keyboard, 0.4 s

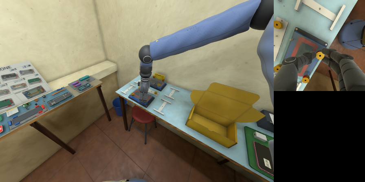R 54 515 515, 0 100 -1, -23 -1 -97, 15, tips 0 -21 176, 15 15 178, -15 19 178. Base. Camera 581, 0 64 76, 100 0 0

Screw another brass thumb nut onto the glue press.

> d1 s1 e41 x15
